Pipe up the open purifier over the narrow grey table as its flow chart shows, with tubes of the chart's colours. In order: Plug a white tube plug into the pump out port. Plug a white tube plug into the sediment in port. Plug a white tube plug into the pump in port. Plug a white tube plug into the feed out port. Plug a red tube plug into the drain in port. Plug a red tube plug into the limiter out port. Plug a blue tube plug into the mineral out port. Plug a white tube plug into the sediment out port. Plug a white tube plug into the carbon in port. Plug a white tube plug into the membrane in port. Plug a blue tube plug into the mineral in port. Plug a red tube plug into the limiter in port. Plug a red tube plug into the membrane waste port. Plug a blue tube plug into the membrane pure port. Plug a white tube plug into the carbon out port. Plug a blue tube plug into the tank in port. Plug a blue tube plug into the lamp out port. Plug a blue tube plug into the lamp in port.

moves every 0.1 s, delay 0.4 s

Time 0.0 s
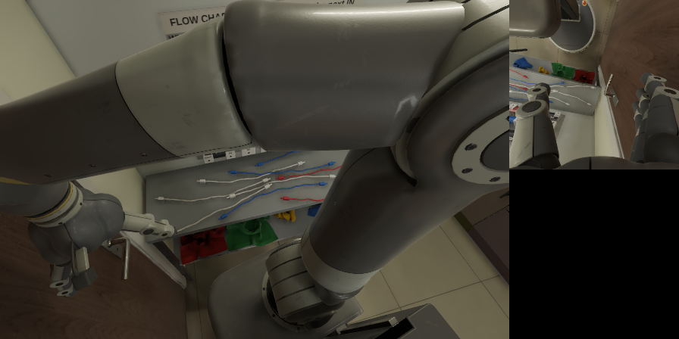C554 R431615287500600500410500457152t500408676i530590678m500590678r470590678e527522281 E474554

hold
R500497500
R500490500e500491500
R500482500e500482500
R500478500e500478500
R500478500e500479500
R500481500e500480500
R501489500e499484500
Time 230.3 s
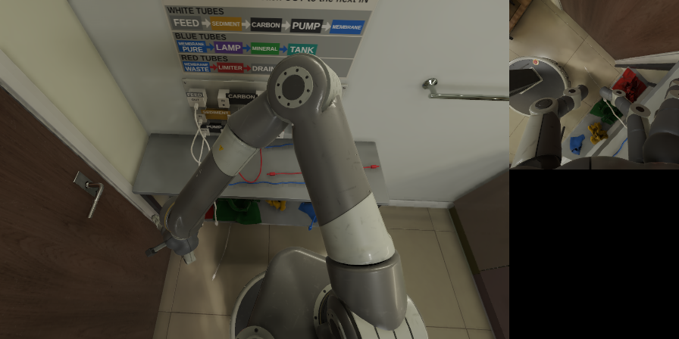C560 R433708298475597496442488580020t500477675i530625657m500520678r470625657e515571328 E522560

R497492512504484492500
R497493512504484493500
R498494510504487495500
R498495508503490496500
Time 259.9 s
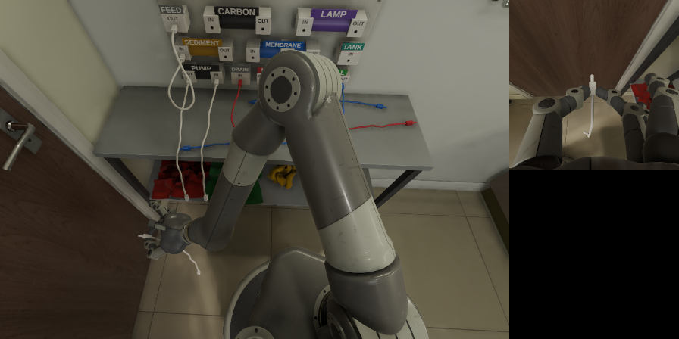C560 R415691302419558511513500599007t500482675i530595676m500512678r470595676e512566323 E522560

hold
hold
hold
R500498500
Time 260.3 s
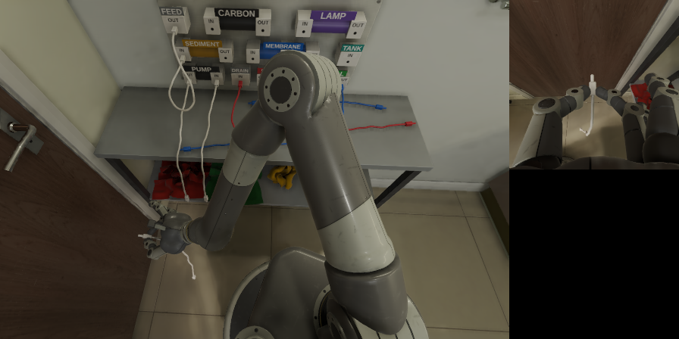C560 R414691302419558511513500599007t500482675i530595676m500512678r470595676e512565323 E522560

R500495500e500495500
R500491500e500491500
R500487500e499487500
R501484500e500484500
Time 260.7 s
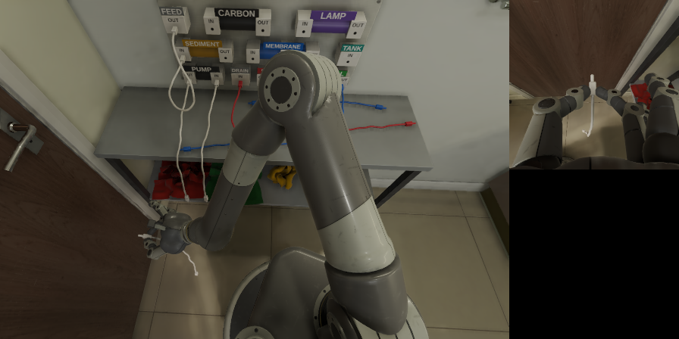C560 R414691302419558511513500599007t500482675i530595676m500512678r470595676e512565323 E522560

R501480500e500480499
R500476500e501476498
R500474500e501474497
R500476500e501476498
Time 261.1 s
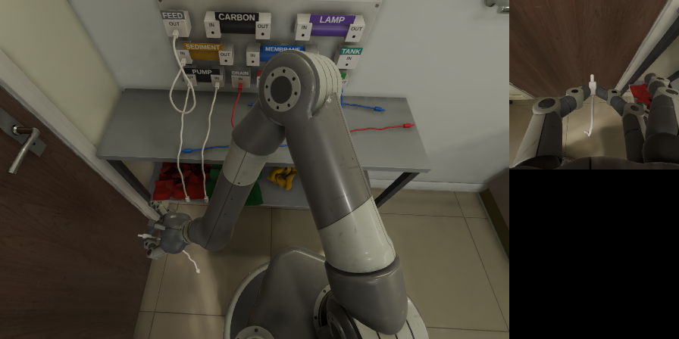C560 R414690302419558511513500599007t500482675i530595676m500512678r470595676e512565323 E522560

R500480499e500480500
R500481500e500481500
R500482500e500482501
R501480500e500481500
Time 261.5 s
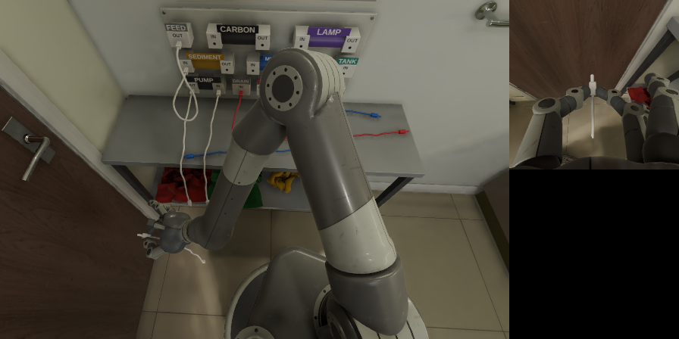C560 R414689302419558511513500599007t500482675i530595676m500512678r470595676e512564322 E522560

R501479500e500479499
R500480500e500480500
R500481500e500482501
R500480500e500480500
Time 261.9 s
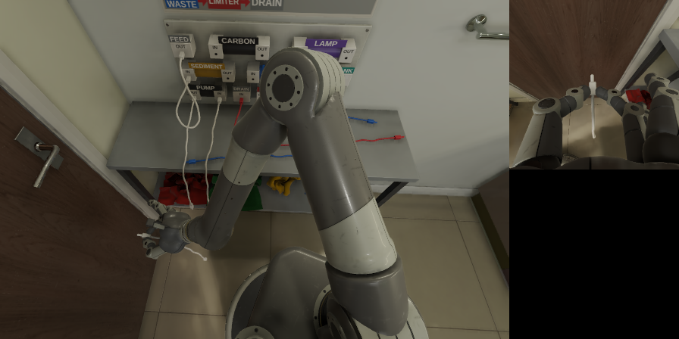C560 R414689302419558511513500599007t500482675i530595676m500512678r470595676e512564322 E522560

R500479500e500480500
R500479499e500479500
R500480500e499480500
R500479500e500479500
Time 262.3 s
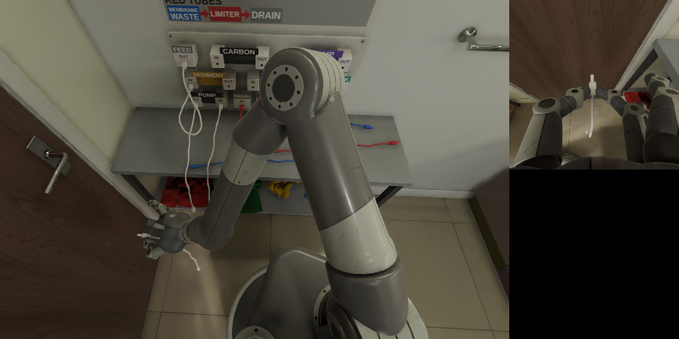C560 R414689302419558511513500599007t500482675i530595676m500512678r470595676e512563322 E522560

R500478500e500478499
R501480500e500479500
R501480500e500480500
R500479500e500480500
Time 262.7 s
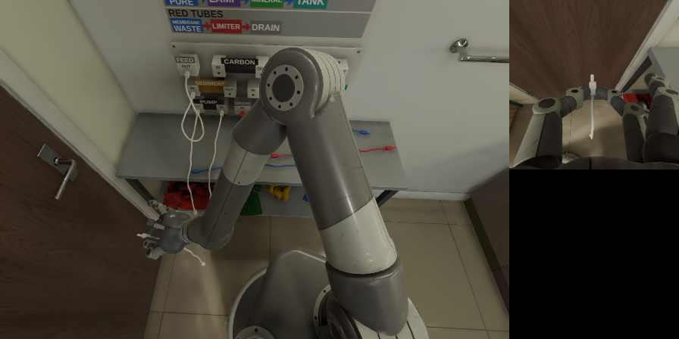C560 R414689302419558511513500599007t500482675i530595676m500512678r470595676e512564322 E522560

R500479499e500480500
R500480499e500481500
R500481500e500481500
R500481501e500481500
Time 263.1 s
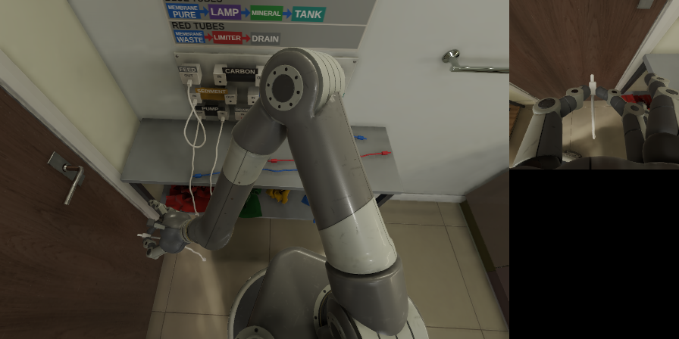C560 R415689302419558511513500599007t500482675i530595676m500512678r470595676e512563322 E522560

R500481500e500481500
R501481500e500481500
R501481500e500481500
R500481500e499481500
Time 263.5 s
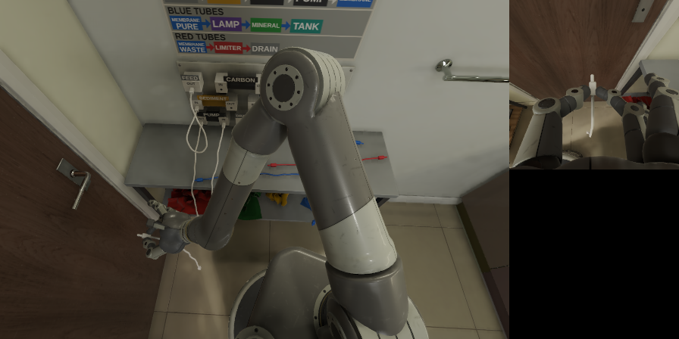C560 R414689302419558511513500599007t500482675i530595676m500512678r470595676e512564322 E522560

R500483500e498484502
R500487499e498488504
R500492500e499493502
R500496500e500496500
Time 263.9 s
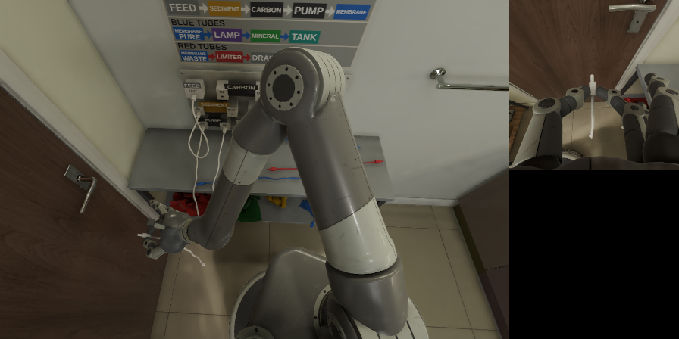C560 R415689302419558511513500599007t500482675i530595676m500512678r470595676e512564322 E522560

Re500498499
hold
hold
hold
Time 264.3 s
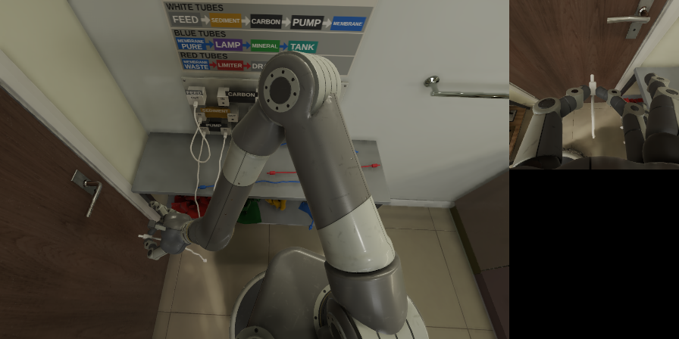C560 R415691302419558511513500599007t500482675i530595676m500512678r470595676e511566323 E522560

hold
hold
hold
hold
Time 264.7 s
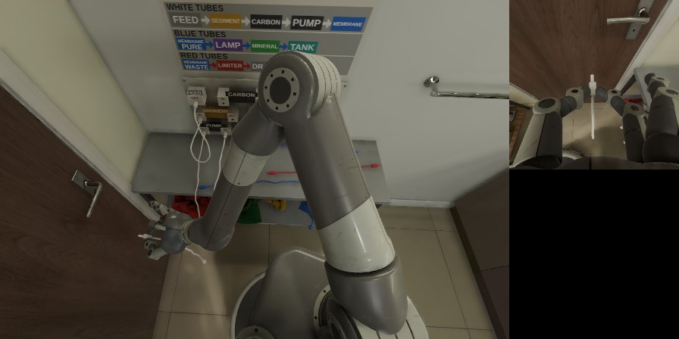C560 R415691302419558511513500599007t500482675i530595676m500512678r470595676e511566323 E522560

hold
hold
hold
hold
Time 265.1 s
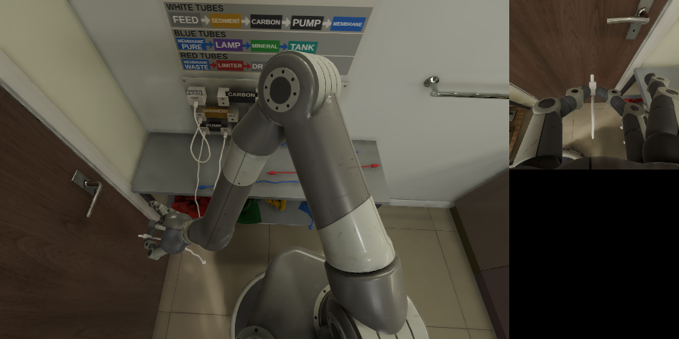C560 R414691302419558511513500599007t500482675i530595676m500512678r470595676e511566323 E522560

hold
hold
hold
hold
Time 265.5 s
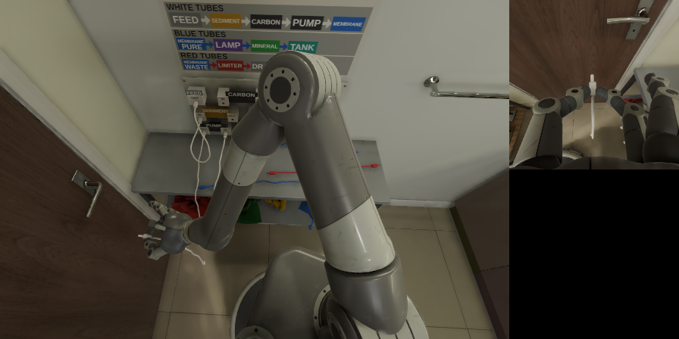C560 R414691302419558511513500599007t500482675i530595676m500512678r470595676e511566323 E522560

hold
Re503502502
Re511509509
Re517514515
Re519517516
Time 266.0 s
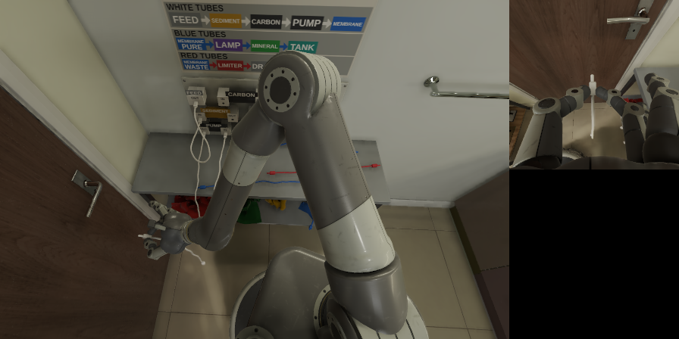C560 R414691302419558511513500599007t500482675i530595676m500512678r470595676e511566323 E522560

Re519518515
Re519520515
Re517518513
R501499502500499502500
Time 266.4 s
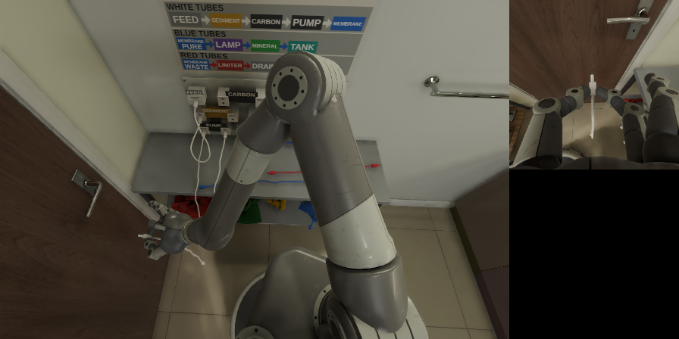C560 R415691302420558511514500599007t500482675i530595676m500512678r470595676e516569327 E522560

R505498505498499504500
R510495510495498508500e537519512
R517492517493497513500e558528515
R524486523491497514500e573530511
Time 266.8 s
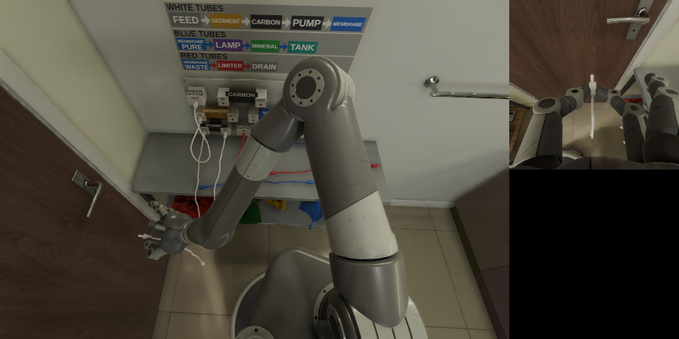C560 R414691302420558511513500599007t500482675i530595676m500512678r470595676e523577333 E522560

R530480526490497512500e578521501
R532474527491496508500e573506490
R532467525494496499500
R530464522497497490500
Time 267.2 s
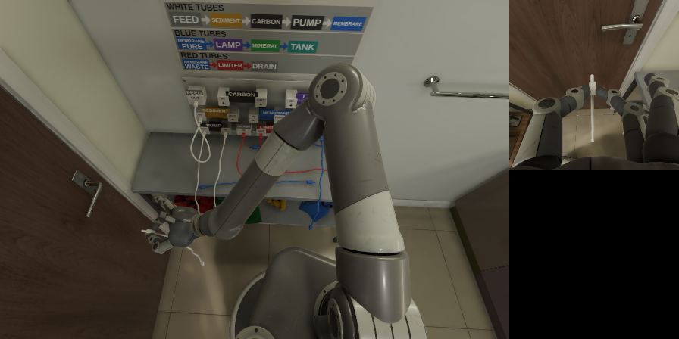C560 R417689305414551506511506599007t500482675i530595676m500512678r470595676e539585338 E522560

R525465515500498485500
R520468510502498482500
R515470507503498481500
R513472506503499481500e498460474
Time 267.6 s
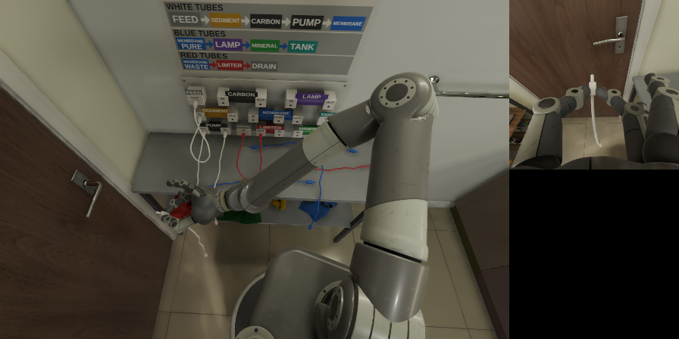C560 R431677317409540495504521598007t500482675i530595676m500512678r470595676e569585334 E522560

R513473505503499481500e493462475
R513472505503499481500
R513473505503501481500
R513474506503503481500e484471478
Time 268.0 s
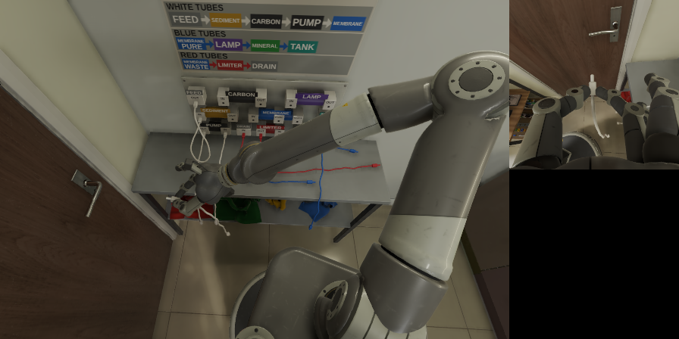C560 R442663323422562494507517598007t500482675i530595676m500512678r470595676e578565321 E522560

R513475507503505482500e486479483
R513478509503508484500e486481484
R514484511503512487500e485480482
R512489511503515490500e485481482
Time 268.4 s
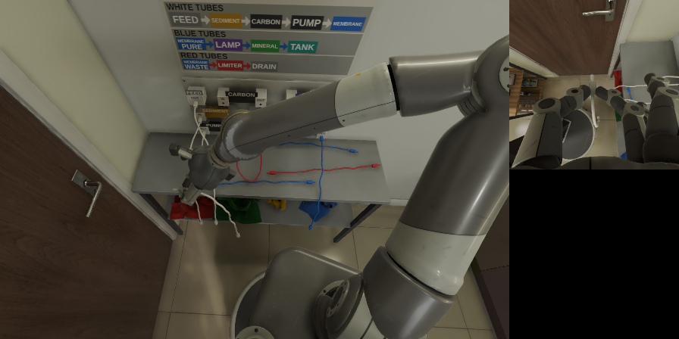C560 R448652325442582498511510599007t500482675i530595676m500512678r470595676e574550309 E522560

R510495511504517494500e484480478
R509500511505517497500
R508504510506517500500
R507507510506518502500
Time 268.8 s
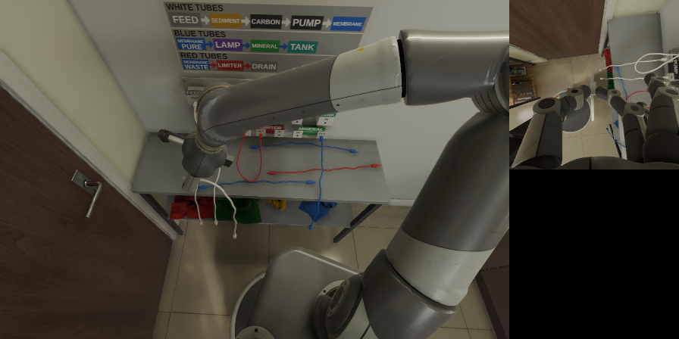C560 R455643330463593508525502597007t500482675i530595676m500512678r470595676e569541301 E522560

R506509510506518502500
R505510510507517502500
R505509510508517502500e464486472
R505509510507517502500e472493485
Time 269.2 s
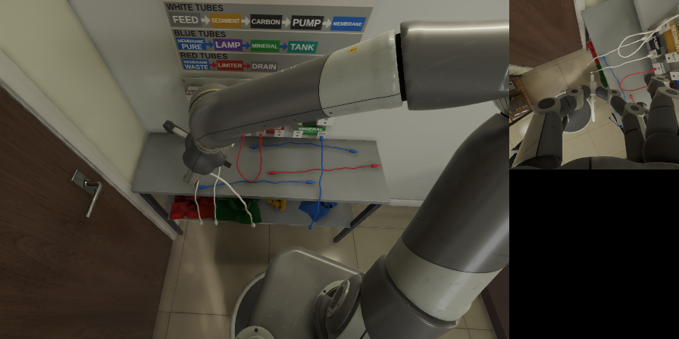C560 R459643335472593522549494587007t500482675i530595676m500512678r470595676e561532290 E522560

R505509510507517501500e478499497
R505509511507517500500e479502504
R504509511508517500500e480504511
R504510511508517500500
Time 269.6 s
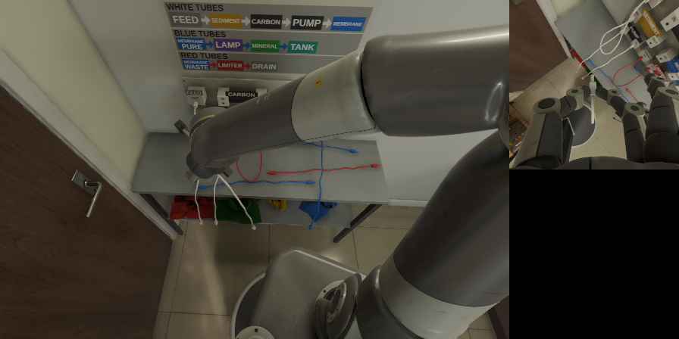C560 R462647340477589539571488569007t500482675i530595676m500512678r470595676e547524278 E522560

R504512514507518500500
R504515518507518499500
R505519523507518499500
R505523529506517501500
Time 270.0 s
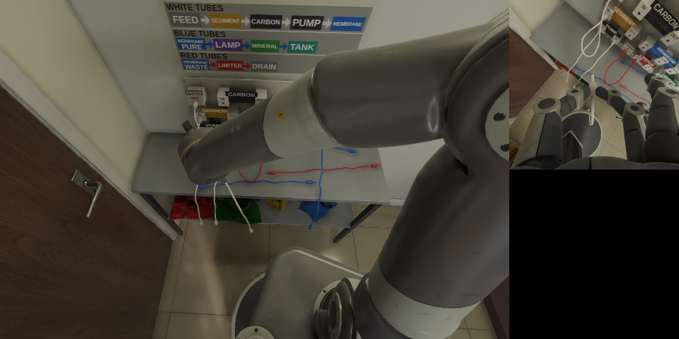C560 R464650345486585550585484550007t500482675i530595676m500512678r470595676e538525279 E522560

R506529536505516503500
R506532541504514504500
R506533543502510505500e493532538
R506533542501507506500e500532536
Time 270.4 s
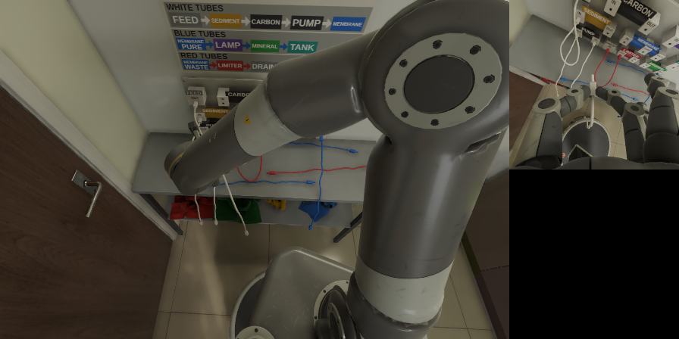C560 R467658354504578562596479520007t500482675i530595676m500512678r470595676e529532292 E522560

R506533542501505507500e503531532
R505533543501504507500e506532530
R504532544500503507500
R504530545500503507500
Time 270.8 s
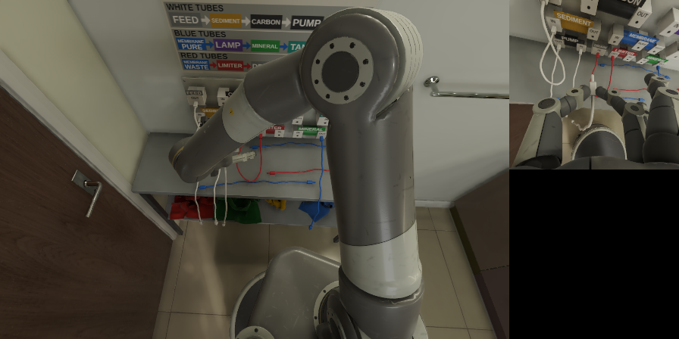C560 R469671371513576564599484499007t500482675i530595676m500512678r470595676e523544308 E522560

R502525547501502506500
R500521547501501504500
R499514540500501503500
R499508530
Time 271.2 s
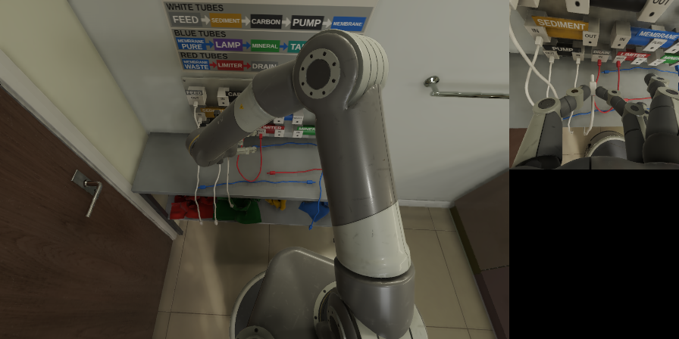C560 R471686390511576564599493491007t500482675i530595676m500512678r470595676e524559322 E522560

R499503519e504513507
R499502510
hold
R500500501
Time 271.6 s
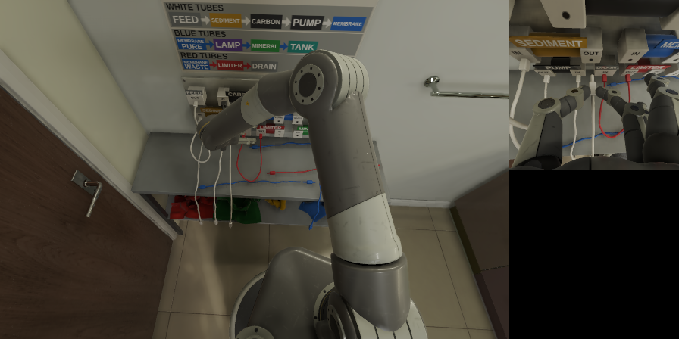C560 R471695410508576564599499488007t500482675i530595676m500512678r470595676e525572330 E522560

Rt500523489i500499500m500467482
hold
hold
hold
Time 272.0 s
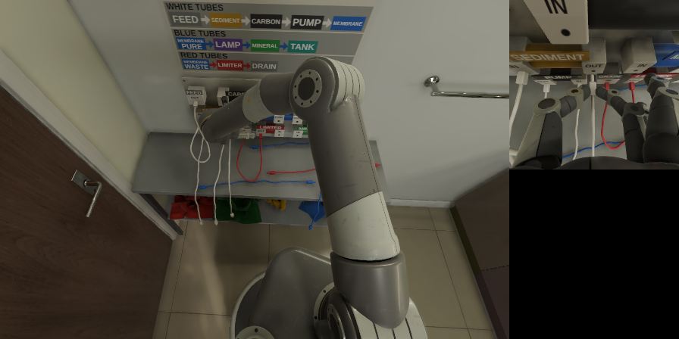C560 R470696415508576564599500488007t500482675i530595676m500512678r470595676e525575332 E522560

hold
hold
hold
hold
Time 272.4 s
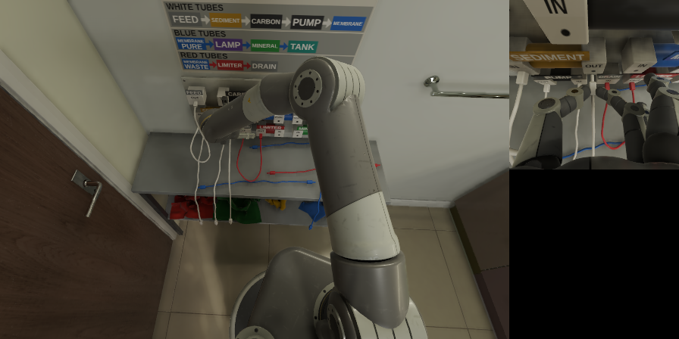C560 R470696415508576564599500488007t500482675i530594676m500512678r470595676e525575332 E522560

hold
hold
hold
hold
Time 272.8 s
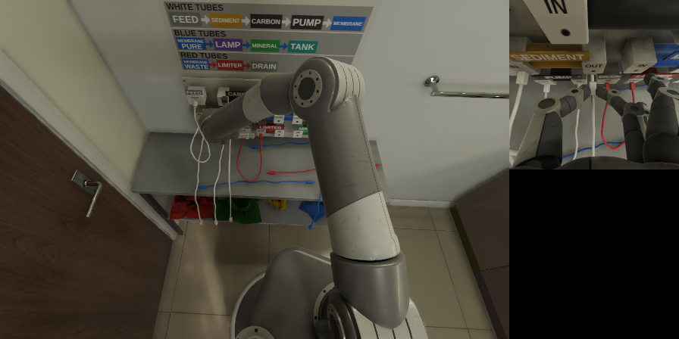C560 R470696415508576564599500488007t500482675i530594676m500512678r470595676e526575332 E522560

hold
hold
R502501503496502500500
R503501507493504501500
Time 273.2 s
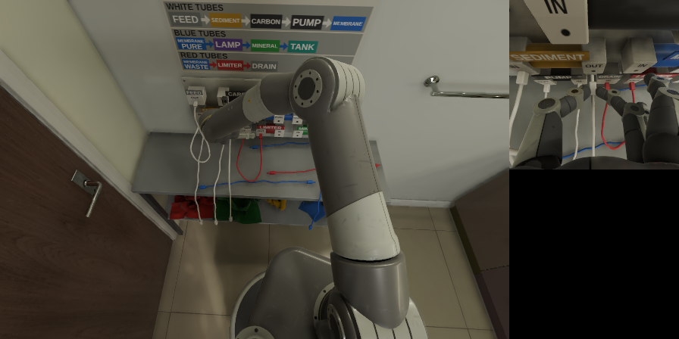C560 R470696415508576564599500488007t500482675i530594676m500512678r470595676e525575332 E522560

R502501507495503501500
R500500505
R500499505
R500499506
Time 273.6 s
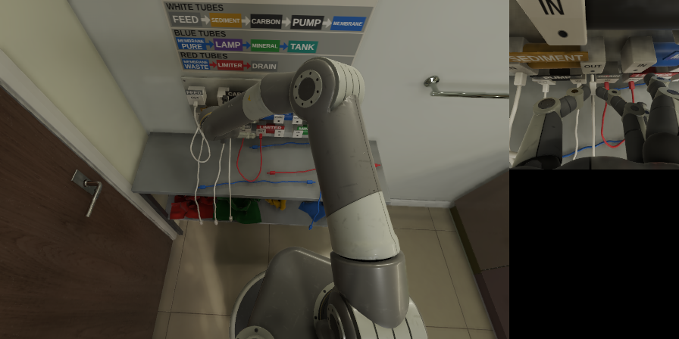C560 R471697417509579561599500486007t500482675i530594676m500512678r470595676e526576333 E522560

hold
hold
hold
R501500501508500499500
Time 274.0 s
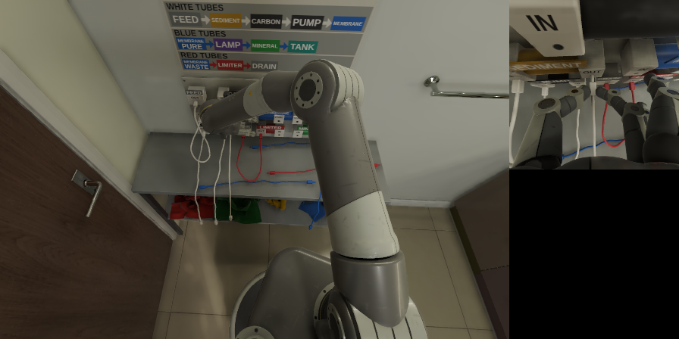C560 R471697419509581558599500484007t500482675i530594676m500512678r470595676e526578334 E522560

R501500501515500497500
R501499500517500497500
R502499500518500497500
R502499501519500497500
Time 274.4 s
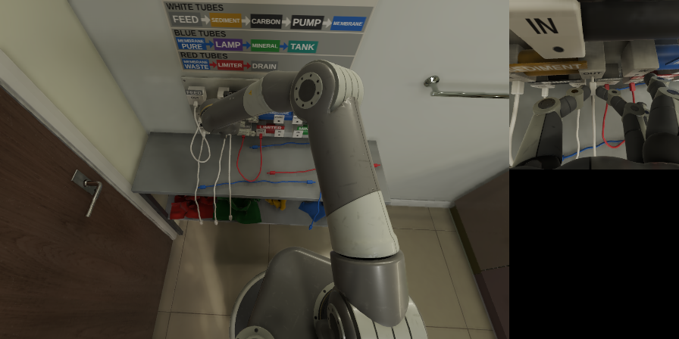C560 R471697419509580560599500484007t500482675i530594676m500512678r470595676e526578334 E522560

R500500500519500498500
R500500501518500498500
R500499502517500497500
R500499503
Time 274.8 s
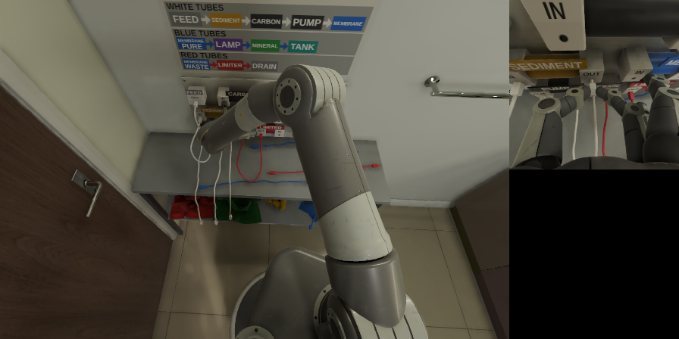C560 R472697419512562578599499485007t500482675i530594676m500512678r470595676e518578332 E522560

R500498506
R500497508
R500499507
R501499508
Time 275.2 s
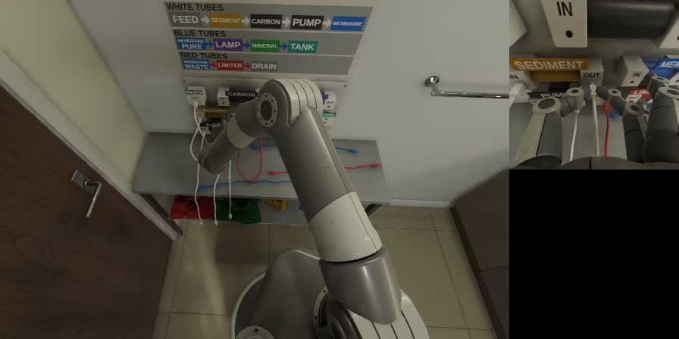C560 R471698419514542590599500485007t500482675i530594676m500512678r470595676e510585332 E522560

R501500508
R501500508
R501500509
R501501510
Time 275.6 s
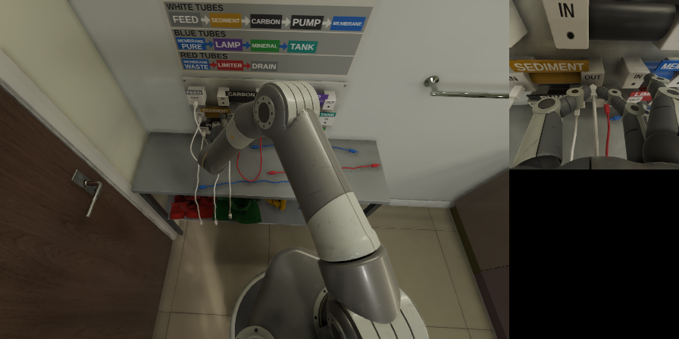C560 R471697421514541590599500485007t500483674i530594676m500513678r470595676e509587333 E522560

R501501510
R501499507t500521491m500465480
Re505503503
R501499504
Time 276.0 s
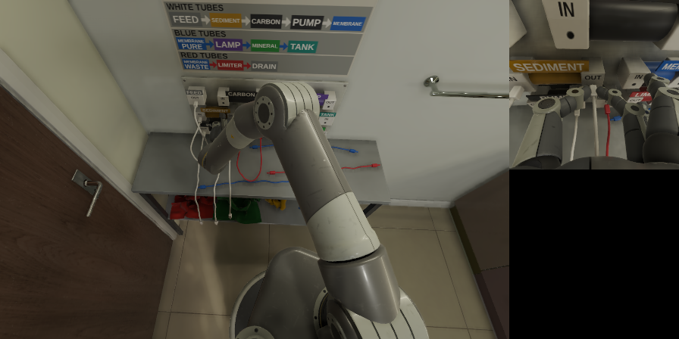C560 R471698422514541590599500485007t500483674i530594676m500513678r470595676e509587333 E522560

R501499500
R501499500
hold
hold
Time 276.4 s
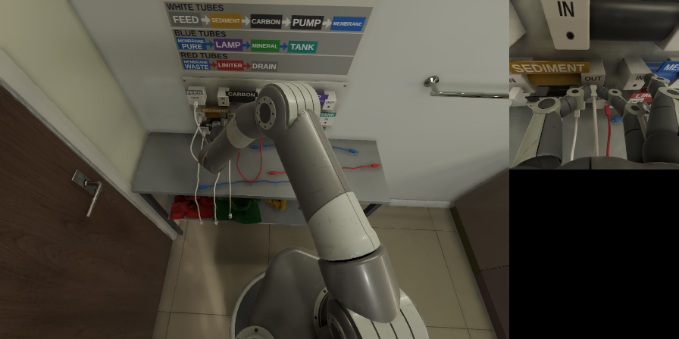C560 R471698422514541590599500485007t500483674i530594676m500513678r470595676e510588334 E522560

R501499499
R501499498
hold
hold
R500500498t500511495m500482492
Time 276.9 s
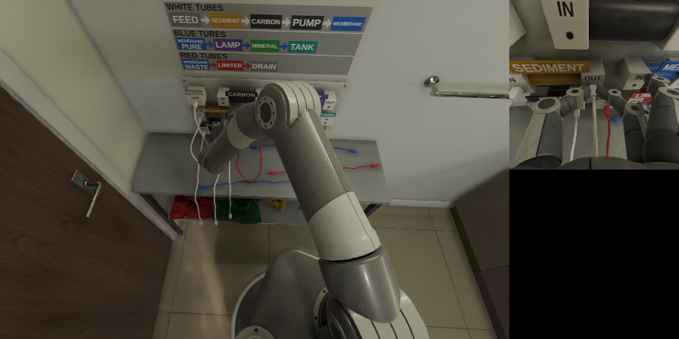C560 R471698421514540590599500485007t500482675i530594676m500512678r470595676e510588333 E522560

Rt500501500m500499500
Rt500498500m500501500
Rt500497500m500502500
Rt500497499m500503499
R501500499
hold
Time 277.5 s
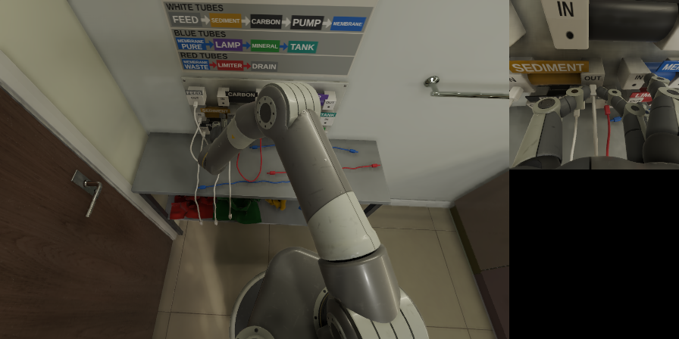C560 R471698421514540590599500485008t500481675i530594676m500513678r470595676e510588333 E522560

Rt500500501i500514493m500504500r500513493
Ri500520489r500520489
Rt500500501i500522487r500522486
Ri500516489r500517488
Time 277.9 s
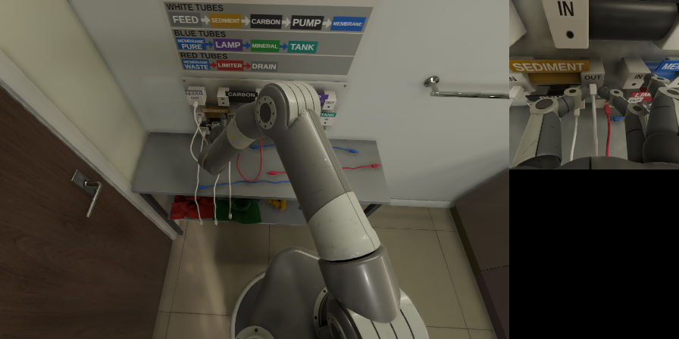C560 R471698421514540590599500485015t500478675i530594676m500516678r470595676e510588333 E522560

Ri500511491r500511491
Ri500507494r500507494
R500497497r500504497
R500493491499500501500
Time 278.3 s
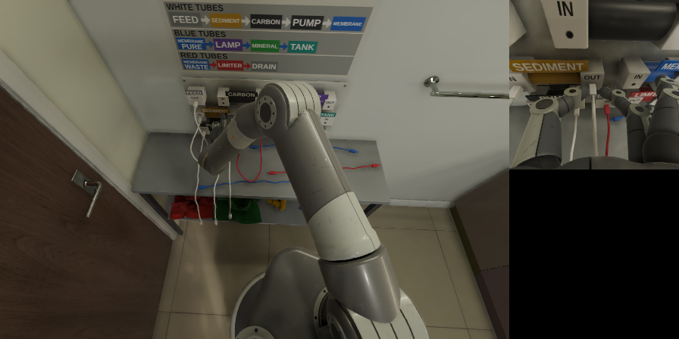C560 R471698421514540590599500485019t500478676i530612667m500520678r470612667e510588333 E522560

R499487484497500501500i500501499
R499480477496500500500
R499476469494502501500
R499474464490504503500
